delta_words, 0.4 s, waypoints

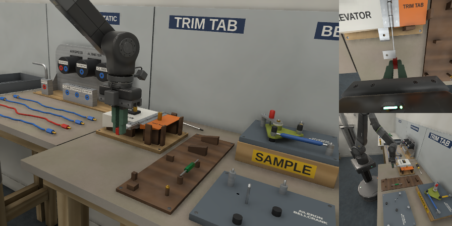R -120 267 703, 0 100 0, 87 0 -49, 11. Base. Camera 345, 2 29 96, 100 -8 0

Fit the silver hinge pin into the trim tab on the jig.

R right 19 away 34 tipaway 0 close 11 B500500500
